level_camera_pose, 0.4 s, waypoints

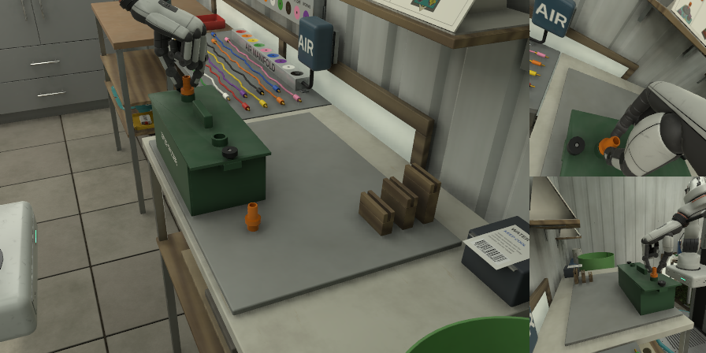R -172 423 1106, 6 100 -2, 100 -7 -4, 5, tips 21 46 176, 23 81 177, 9 64 89, -14 61 79, -31 59 72. Base. Camera 612, 0 52 85, 100 0 0
R457606527506600498600493496005t500500500i500500500m500500500r500500500l500500500 B500500500

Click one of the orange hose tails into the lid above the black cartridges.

R457607527506600498600493496000t502515495i502488495r500500499l501500500
